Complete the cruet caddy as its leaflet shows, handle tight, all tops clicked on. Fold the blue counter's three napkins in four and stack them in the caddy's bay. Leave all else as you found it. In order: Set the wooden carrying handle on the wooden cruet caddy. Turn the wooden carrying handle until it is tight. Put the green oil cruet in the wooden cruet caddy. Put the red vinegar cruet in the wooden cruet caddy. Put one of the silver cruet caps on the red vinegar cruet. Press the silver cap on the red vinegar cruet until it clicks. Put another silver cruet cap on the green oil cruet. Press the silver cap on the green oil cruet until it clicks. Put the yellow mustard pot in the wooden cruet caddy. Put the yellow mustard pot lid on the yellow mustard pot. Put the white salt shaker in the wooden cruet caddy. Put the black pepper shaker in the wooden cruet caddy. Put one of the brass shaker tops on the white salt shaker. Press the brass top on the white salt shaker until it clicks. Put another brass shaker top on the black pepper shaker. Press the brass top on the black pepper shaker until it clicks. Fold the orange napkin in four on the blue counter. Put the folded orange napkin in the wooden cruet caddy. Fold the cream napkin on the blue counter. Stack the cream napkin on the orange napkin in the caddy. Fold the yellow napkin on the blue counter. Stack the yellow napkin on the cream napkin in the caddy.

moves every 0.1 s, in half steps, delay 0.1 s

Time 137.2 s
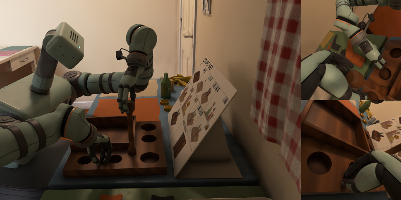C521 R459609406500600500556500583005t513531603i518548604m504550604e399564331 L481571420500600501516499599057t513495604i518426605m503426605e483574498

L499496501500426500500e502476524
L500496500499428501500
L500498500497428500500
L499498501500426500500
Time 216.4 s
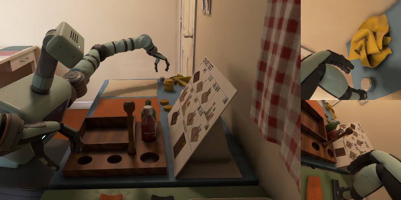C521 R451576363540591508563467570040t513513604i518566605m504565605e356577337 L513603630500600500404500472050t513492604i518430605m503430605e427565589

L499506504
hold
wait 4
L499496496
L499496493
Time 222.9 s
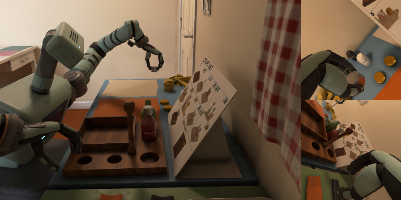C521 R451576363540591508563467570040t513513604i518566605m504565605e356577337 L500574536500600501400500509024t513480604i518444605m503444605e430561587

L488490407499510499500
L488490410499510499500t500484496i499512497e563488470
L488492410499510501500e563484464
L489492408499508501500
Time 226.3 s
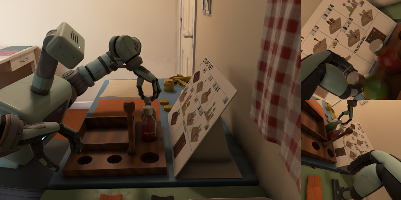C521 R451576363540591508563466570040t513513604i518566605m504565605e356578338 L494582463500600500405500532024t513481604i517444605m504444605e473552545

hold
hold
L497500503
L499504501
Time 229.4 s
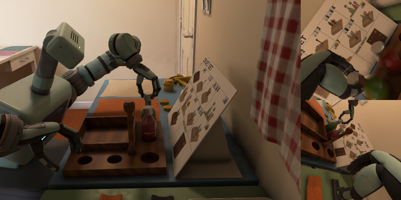C521 R451576363540591508563466570040t513513604i518566605m504565605e356578338 L494580463500600500405500532024t513481604i517444605m504444605e473551544

L499508501
L499508501
L499508501
L497508503
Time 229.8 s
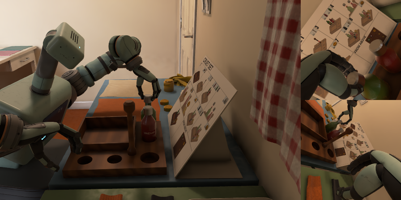C521 R451576363540591508563466570040t513513604i518566605m504565605e356578338 L494582463500600500405500532024t513481604i517444605m504444605e473552545

L497508503
L499506501
L499502501
hold
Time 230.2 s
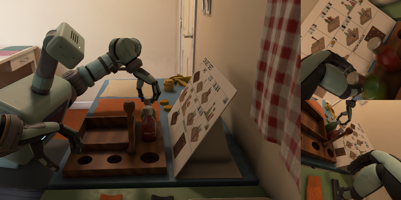C521 R451576363540591508563466570040t513513604i518566605m504565605e356578338 L494584463500600500405500532024t513481604i517445605m504444605e474553545

hold
Lt500492499i500505499m500503499
L499498504t500499500i500500501m500500501
Lt500501500i500499500m500499500
Lt500501500i500499500m500498500
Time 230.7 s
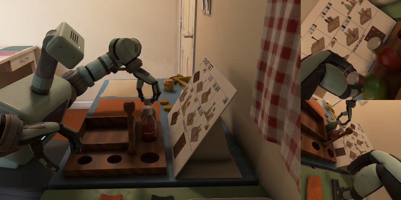C521 R451576363540591508563466570040t513513604i518566605m504565605e356578337 L494584463500600500405500532026t513482604i517443606m503444606e474553545

Lt500502499i500498499m500497499
L499498501t500502500i500497500m500497500
Lt500508500i500489500m500490500
Lm500490500
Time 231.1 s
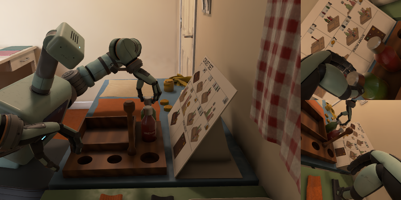C521 R451576363540591508563466570040t513513604i518566605m504565605e356578338 L494584463500600500405500532031t512484604i517441605m503441605e474553545

Lt500505500
hold
hold
L497496503
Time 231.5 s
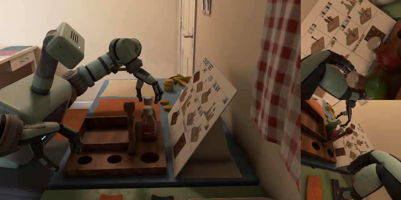C521 R451576363540591508563466570040t513513604i518566605m504565605e356578338 L494584463500600500405500532046t512490604i517431606m503431605e474553545

L497488503
L499480501
L499476501
L497474503
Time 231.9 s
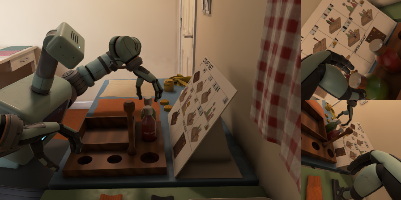C521 R451576363540591508563466570040t513513604i518566605m504565605e356578338 L494581463500600500405500532046t512490604i517431606m503431605e473551544

L496476504
L493484504
hold
L497496503
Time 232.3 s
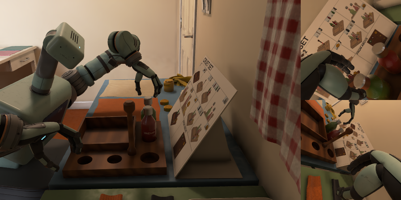C521 R451576363540591508563466570040t513513604i518566605m504565605e356578338 L493578464500600500405500532046t512490604i517431606m503431605e472550545

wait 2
Lt500494500i500505500m500505500
hold
Li500505500m500505500
Lt500496500i500506500m500505500
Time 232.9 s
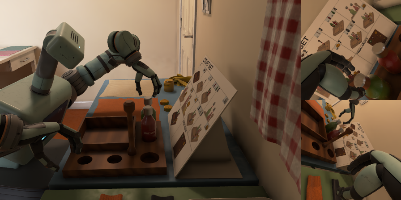C521 R451576363540591508563466570040t513513604i518566605m504565605e356578338 L493578464500600500405500532037t512485604i517436606m503436605e472550545

Lt500496500i500506500m500505500
Li500506500m500505500
Lt500497500i500506500m500505500
Lt500496500i500506500m500505500
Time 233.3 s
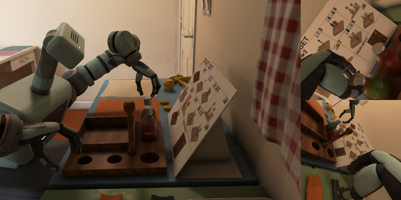C521 R451576363540591508563466570040t513513604i518566605m504565605e356578338 L493578464500600500405500532027t513482604i517443606m503442605e472550545

Li500506500m500505500
Lt500496500i500506500m500505500
Lt500496500i500506500m500505500
Lt500496500i500505500m500505500
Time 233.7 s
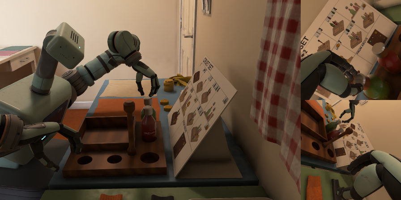C521 R451576363540591508563466570040t513513604i518566605m504565605e356578338 L493578464500600500405500532016t513478604i517450606m503448605e472550545

Lt500496500m500505500
Lt500496500m500504500
Lt500496500
Lt500495500
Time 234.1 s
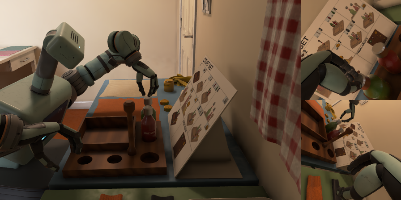C521 R451576363540591508563466570040t513513604i518566605m504565605e356578338 L493578464500600500405500532008t513473604i517453606m503453606e472550545

Lt500495500
Lt500498499i500502499m500501499
Lt500493498i500506498m500503499
Lt500499500i501500500m500501500
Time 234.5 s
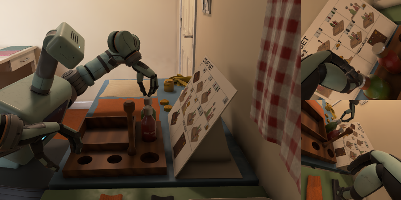C521 R451576363540591508563466570040t513513604i518566605m504565605e356578338 L493578464500600500405500532001t513468604i517455605m503454605e472550545

Lm500499501
Li500497501
Lm500499500
hold
L497502503
L497504503
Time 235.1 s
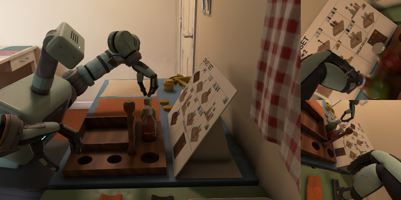C521 R451576363540591508563466570040t513513604i518566605m504565605e356578338 L493578464500600500405500532002t513468604i518453606m503453605e472550545

L499504501
L499506501
L499506501
L497508503
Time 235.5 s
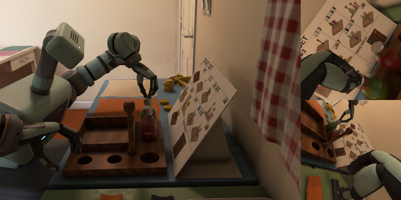C521 R451576363540591508563466570040t513513604i518566605m504565605e356577338 L493579464501600500405501532002t513468604i518454605m503453605e472550545

L497512503
L500514503
L500516503e511520497
L500520503e511520497
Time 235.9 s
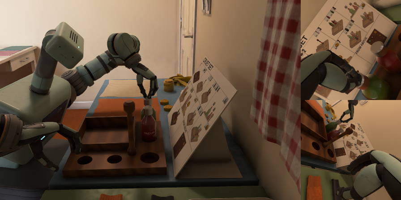C521 R450576363540591508563466570040t513513604i518566605m504565605e356577337 L493579464501600500405501532002t513468604i518454605m503453605e473551545

L500524503
Lt500499501
hold
hold
R501496501
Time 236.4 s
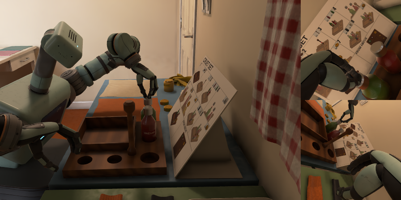C521 R450576363540591508563466570040t513513604i518566605m504565605e357577337 L493579464501600499405501532001t513467605i518453606m503453605e473552545

Lt500501500
L501522501
L501516501t500502500i501501499
L500510503
L500504503
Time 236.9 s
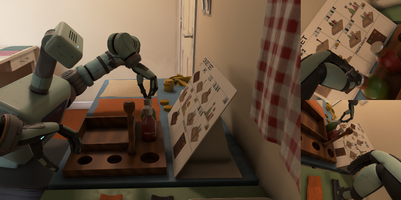C521 R451576363540591508563466570040t513513604i518566605m504565605e357577337 L493579464500600500405500532002t513468604i518454605m503453605e473552545

L500498503
L497492503t500501500i499500500
L497490503i499500501
hold
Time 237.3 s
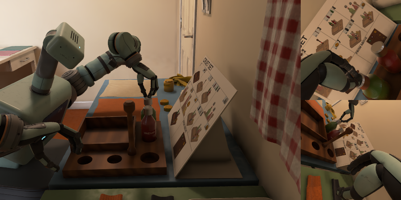C521 R451576363540591508563466570040t513513604i518566605m504565605e356577338 L493579464500600500405500532003t513469605i518454605m503453605e473551544

Lt500499500
hold
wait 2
Lt500502500i500497500m500498500
Lt500508500i500492500m500492500
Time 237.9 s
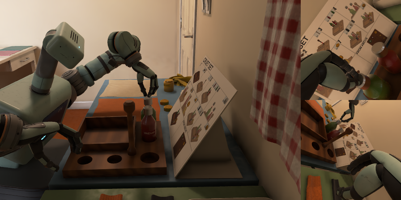C521 R451576363540591508563466570040t513513604i518566605m504565605e356577338 L493578464500600500405500532002t513468605i518454606m503453605e473551544

Lt500514500i500486500m500487500
Lt500517500i500483500m500483500
Lt500517500i500483500m500483500
Lm500489500
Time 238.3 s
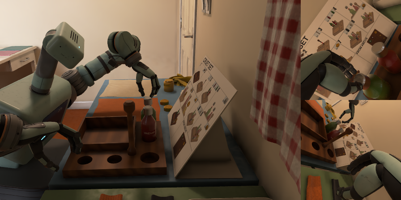C521 R451576363540591508563466570040t513513604i518566605m504565605e356577338 L493578464500600500405500532031t513482605i518439606m503439605e473551544

hold
hold
hold
hold
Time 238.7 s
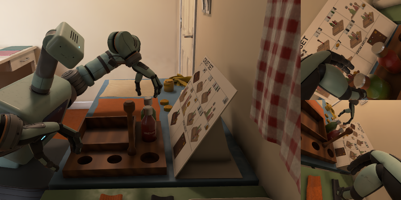C521 R451576363540591508563466570040t513513604i518566605m504565605e356577338 L493578464500600500405500532048t513491605i518430606m503431605e473551544

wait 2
L499504501
L499512501
L499514501
L499514501
